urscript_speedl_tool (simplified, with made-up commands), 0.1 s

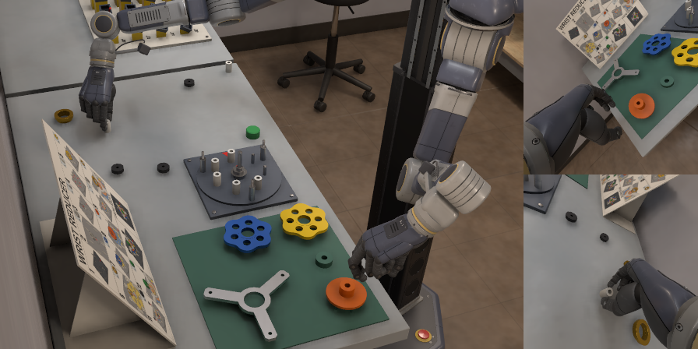R -347 1100 1561, 0 100 0, -12 0 -99, 12, tips 15 27 124, 15 65 126, 6 44 74, -10 40 66, -21 39 60. L 250 992 962, 0 100 0, 100 0 9, 41, tips 15 -19 124, 23 -75 125, 7 -75 126, -10 -40 66, -22 -39 60. Base. Camera 1125, 2 63 78, 100 -4 0

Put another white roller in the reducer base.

right: speedl(in_tool([0.000, 0.000, 0.000, 0.00, 0.00, 0.00]), a=5)
right: rq_move(242)
right: set_thumb([0.000, 0.014, 0.000])
right: set_index([0.002, -0.026, 0.000])
right: set_middle([0.000, 0.000, 0.000])
right: set_ring([0.000, 0.000, 0.000])
right: set_little([0.000, 0.000, 0.000])
left: speedl(in_tool([0.000, 0.000, 0.000, 0.00, 0.00, 0.00]), a=5)
left: rq_move(148)
left: set_thumb([0.000, 0.000, 0.000])
left: set_index([0.000, 0.000, 0.000])
left: set_middle([0.000, 0.000, 0.000])
left: set_ring([0.000, 0.000, 0.000])
left: set_little([0.000, 0.000, 0.000])
set_base([0.000, 0.000, 0.00])
